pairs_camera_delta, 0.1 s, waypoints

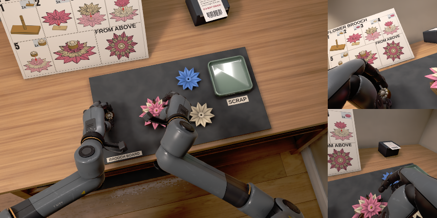R -2 1 1242, -43 12 90, 51 -79 35, 31, tips 17 13 124, 26 79 125, 6 44 75, -13 40 66. L -171 21 1302, 24 -7 97, 33 94 -2, 19, tips 16 -28 124, 25 -64 125, 6 -63 124, -13 -41 61. Camera 1280, 1 -33 -94

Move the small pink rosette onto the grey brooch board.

R: position x=-6 y=+0 z=+14 grip=+1 thumb thumb_x=+0 thumb_y=+1 thumb_z=+0 index index_x=+0 index_y=+0 index_z=+0 middle middle_x=+0 middle_y=+0 middle_z=+0 ring ring_x=+0 ring_y=+0 ring_z=+0 | L: position x=+0 y=+0 z=+0 rotation rx=-0.2 ry=+0.2 rz=-0.1 grip=-15 thumb thumb_x=+1 thumb_y=-3 thumb_z=+0 index index_x=+0 index_y=+3 index_z=-1 middle middle_x=+0 middle_y=+2 middle_z=-1 ring ring_x=+0 ring_y=+0 ring_z=+0
